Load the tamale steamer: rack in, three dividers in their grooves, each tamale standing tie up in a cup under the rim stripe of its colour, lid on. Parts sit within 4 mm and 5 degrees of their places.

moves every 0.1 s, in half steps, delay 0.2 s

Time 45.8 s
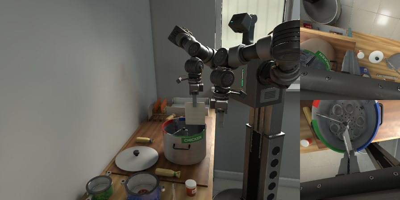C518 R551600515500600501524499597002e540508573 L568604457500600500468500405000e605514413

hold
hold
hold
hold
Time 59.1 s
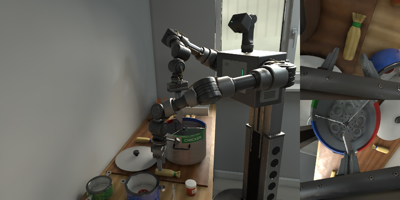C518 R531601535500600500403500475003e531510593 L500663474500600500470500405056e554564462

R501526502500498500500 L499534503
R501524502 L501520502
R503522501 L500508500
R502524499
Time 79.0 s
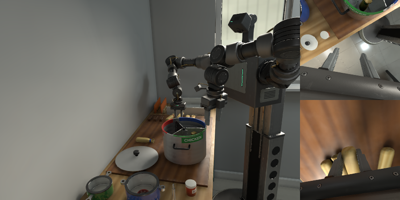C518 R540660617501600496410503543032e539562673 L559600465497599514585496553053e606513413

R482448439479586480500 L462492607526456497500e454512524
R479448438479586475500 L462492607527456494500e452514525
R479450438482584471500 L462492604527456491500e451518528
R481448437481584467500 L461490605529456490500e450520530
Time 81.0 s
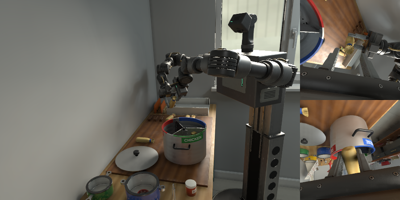C518 R524617569519571432596500527032e538554672 L529593550481571568481429568053e564532445

L498510505501500502500
L497520515
L493530525
L490540535
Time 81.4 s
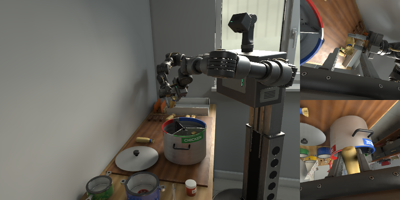C518 R524617569519571432596500527032e538554672 L529594551481570568481429568053e564533445

L489544541
L489540541
L492534534
L495522524
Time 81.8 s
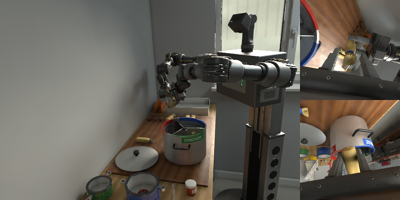C518 R524617569519571432596500527032e538554672 L527604560481571568481429568053e558541454

L497512511
L500506504
hold
L500500500
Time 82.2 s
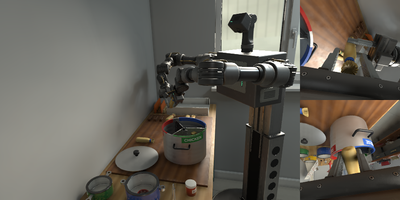C518 R524617569519571432596500527032e538554672 L526607563481570568482429568053e557543457

L500500500502500499471
hold
hold
hold
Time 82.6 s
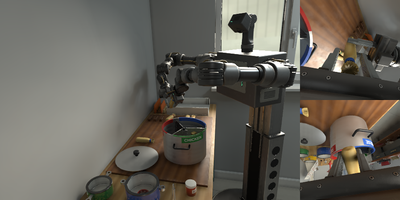C518 R524617569519571432596500527032e538554672 L526607563481570569481429567038e557544457

hold
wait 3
R500498500500500500522
hold
hold
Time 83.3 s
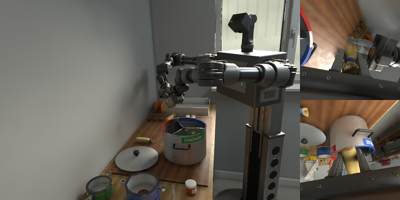C518 R524617569519571432596500527033e538554672 L526607563481570569481429567028e557544457

hold
L500498500
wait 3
R499492507 L507498492494506506500
R496484518 L513496483487512510500
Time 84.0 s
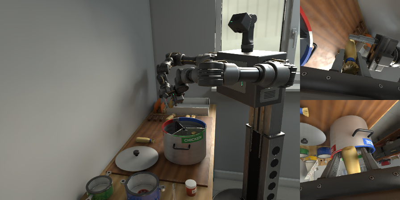C518 R524617569519571432596500527055e538554672 L526607563481570569481429567027e557544457

R494476533502502499500 L526494469477524516500e510444506
R492480551507506496500 L535490457467536523500
R494500567515512494500 L543488446461544524500
R499528579525516491500 L547488441460548523500
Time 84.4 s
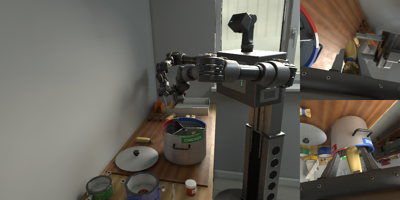C518 R523613574519572433597499526055e542552676 L529606558483577562497437577027e559534458

R500552585532522491500 L545488438461552520500
R499564588536526491500 L544490436460554518500
R500568590536530491500 L544492436459556514500
R501568591536530491500e513502511 L545494438462556510500e528434525
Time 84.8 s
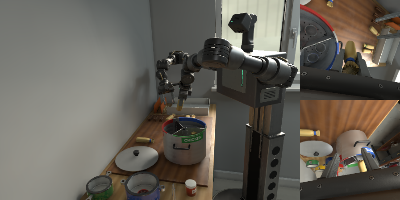C518 R522618589516580442599491514055e546552680 L537604548487588546531459586027e562522459

R501568591536530494500e510504510 L542498444463558507500
R500566590535532496500e510510510 L537506447464558505500
R501566591536532498500e509512511 L530514455466558501500
R501566591535532501500e507510505 L523522464469554497500
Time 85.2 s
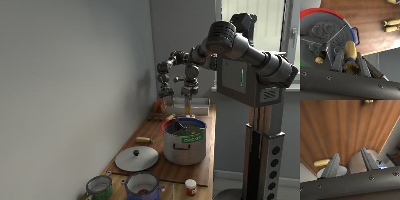C518 R522633608510592462598484489055e549553683 L547603535493597524567487573027e568508464

R501566591533534502500 L516526475475542496500
R501564587531532503500 L510528485485528497500
R502562577528528505500 L505522493492516498500
R500554557521522504500 L502516496
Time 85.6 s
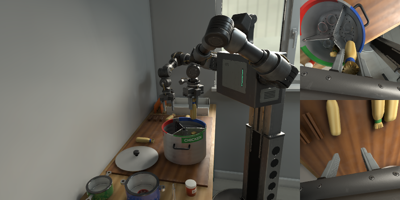C518 R522647627504599484592490462055e551556685 L552607527499600503590499544027e569504474

R500540532514514504500
R501526513
R502512503
R501504502
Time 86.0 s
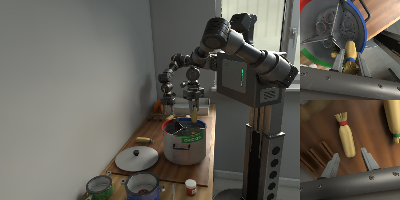C518 R523659640500600499585499447055e551560685 L552611526501600499593500538027e567506476

R500500500
hold
hold
hold
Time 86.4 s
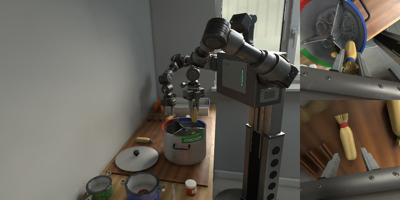C518 R523660641500600500584500446055e551561685 L552611526500600499593500538027e567506476

hold
R499498498
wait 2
R502500499
hold
R500502500500502500500
R500506500
R500516500 L500506500
R500530500 L502512499503500501500
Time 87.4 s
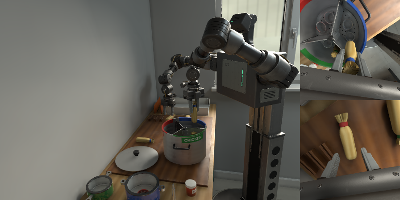C518 R522660640500600500584500446055e551561685 L552611526500600499593500538027e567506476

R498540501 L502530499
R500544500 L501552497
R500538500 L500570500
R500524500 L498576501
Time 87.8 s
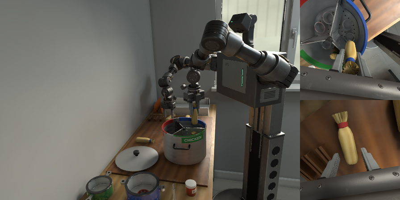C518 R522668641500600500584500446055e549564683 L553618525500600500593500538027e564511476

R500512500 L500578500
L502576499e474556515
L502568499
L502560499
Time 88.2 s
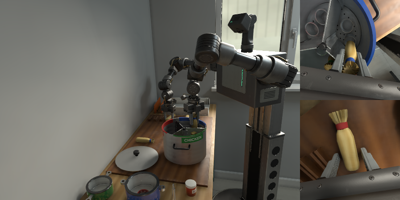C518 R522672641500600500584500446055e548566682 L552632526500600500593499538027e559520478

L503552501
L500544500
L500532500
L500520500
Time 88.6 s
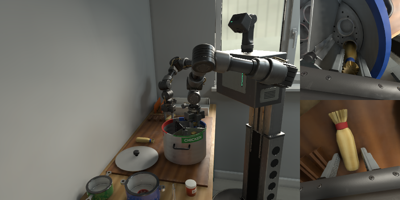C518 R522672641500600500584500446055e549566682 L552646526500600500593500538027e555533481

L500510500e496516498
Le497514495
hold
hold
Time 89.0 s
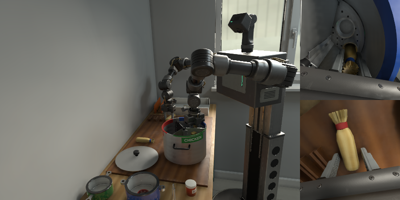C518 R522672641500600500584500446055e549566682 L552648526500600500593500538027e554536481

hold
R500500500500500500474 L502502499500498500513
hold
hold
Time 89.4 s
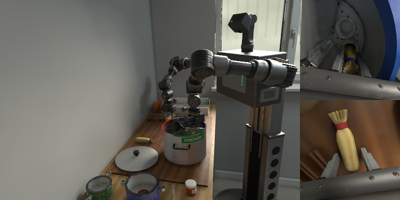C518 R522672641500600500584500446055e548566682 L552648526500600500592500538029e554537480

hold
hold
hold
hold
hold
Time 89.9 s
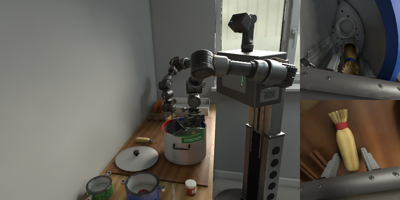C518 R522672641500600500584500446055e548566682 L553649526500600500592500539040e554537480

hold
hold
hold
hold
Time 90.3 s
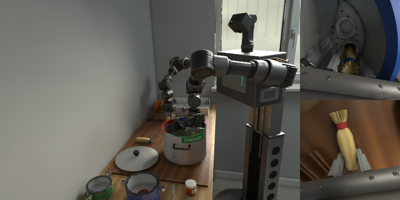C518 R522672641500600500584500446032e548566682 L553649526500600500592500539040e554537480

R502492499 L500494500
R501482497 L500488500
R499466494500494500500 L502476499
R499452489497484499500 L502464499
R497446474493462499500e502474503 L502450499
R494448457488440500500e493476495 L500438500
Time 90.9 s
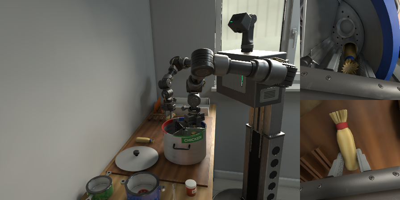C518 R522667640500600499586500448032e550563683 L552645526500600500592500539040e555533479

R493456447486424499500e484478488 L500434500
R492462440482416501500e484482488 L499434498
R491464439481412506500 L494436501503494501500
R492464440480412509500 L488442507507486501513
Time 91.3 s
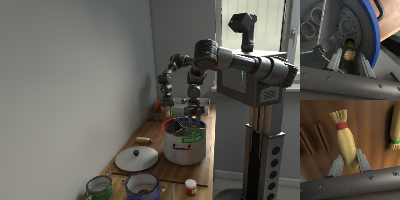C518 R521657631503600491600497492032e547558682 L553632526500600500592500539040e559522477

R492462440478414510500 L476448514515472503500
R490462437477414513500 L463456521523460503500e514488455
R490464437478414517500e485484486 L455462523528452500500
R491462439477414520500e486482483 L452464525529450498500
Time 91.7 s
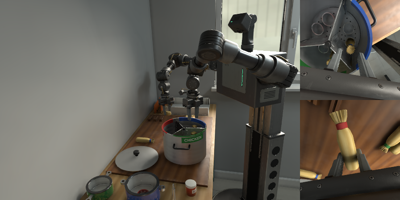C518 R519650620506598480588505547032e546557680 L550621527498600506587499548041e561517472

R492462440475416521500e487482485 L452464525530448497500
R492462440474416524500e487488485 L453462527532448496500
R492462440475418528500e488490486 L453462527533450493500
R491462439474418531500e486490483 L453462527533452489500
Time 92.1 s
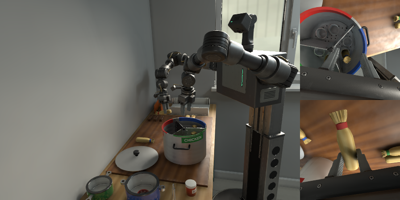C518 R517642606509594468542526587032e542553677 L540613533493597525564485575053e563518462

R492462440474420531500 L454462524533452486500
R491462439473422534500 L452460525535452485500
R492462440472424536500 L452462525536456482500
R492460440470424540500 L453460527535458480500
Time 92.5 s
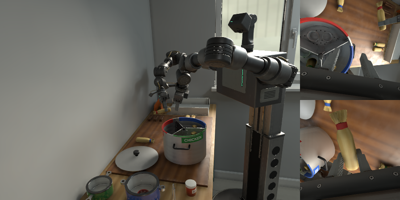C518 R515634594512589457480545587032e539551673 L530605538488589544532462587053e563524454

R492462440470426540500e485488478 L455462523534460479500
R490462441469426543500 L460464523532464480500
R492460440469428547500 L469474515525472484500
R492462440468432548500 L480484509517482490500
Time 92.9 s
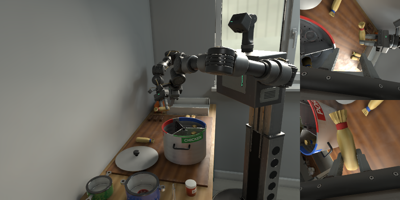C518 R513626581515583446427546550032e536549669 L520597544484578560498438579053e563532448

R493462442469436547500 L491492505
R492464449471440546500
R494474462477456536500 L501498502500500500500
R496484477485474522500
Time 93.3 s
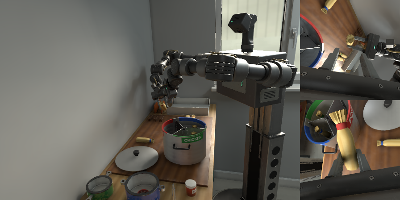C518 R511617567518574436402516491032e532547663 L515593546481571568481429568053e562537446

R499492489493488511500
hold
hold
hold
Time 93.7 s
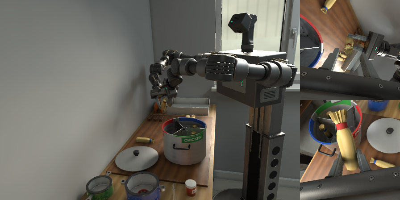C518 R510614563519571432404500473032e531547662 L515593546481571568481429568053e562537446

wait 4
L502504499501500502500
L501510502
L500522512501498502500
L496530525
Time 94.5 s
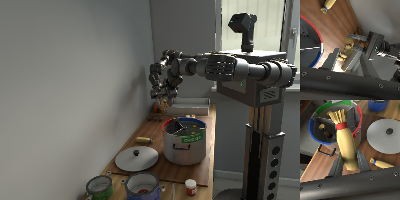C518 R510614563519571432404500473032e531547662 L515593546481571568481429568053e562537446

R501500502 L491540537
R501500502 L485542543501500502500
L488544544
L489536538e484518537
